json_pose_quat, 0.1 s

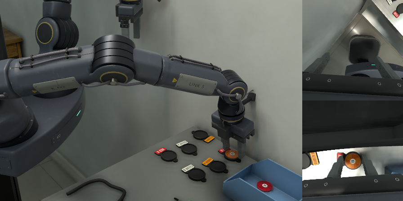R 668 21 22, 13 19 -97, 81 -58 0, 44. L 317 205 259, 0 0 -100, 0 -100 0, 110. Camera 646 -904 653, -21 86 -47, 97 23 0
{"right": {"position": [0.668, 0.021, 0.022], "rotation": [0.054, -0.883, -0.454, -0.103], "gripper": 0.044}, "left": {"position": [0.317, 0.205, 0.259], "rotation": [0.000, 1.000, 0.000, -0.001], "gripper": 0.110}}

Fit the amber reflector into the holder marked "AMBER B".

{"right": {"position": [0.668, 0.021, 0.021], "rotation": [0.054, -0.884, -0.454, -0.103], "gripper": 0.041}}
